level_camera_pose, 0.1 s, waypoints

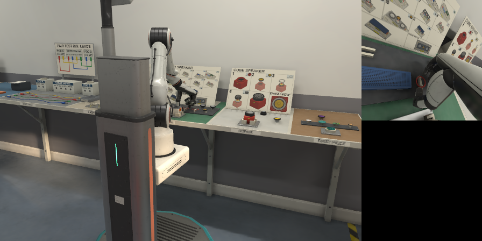R 35 479 1865, 3 100 2, 79 -4 61, 28, tips 24 32 155, 23 101 156, 9 62 105, -14 57 94, -31 56 84. Base. Camera 493, 0 29 96, 100 0 0
R509620716503600502579496561028t500500500i500500500m500500500r500500500l500500500 B500500500

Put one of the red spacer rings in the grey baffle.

R509620716503600502579497561026t500504500i500497500
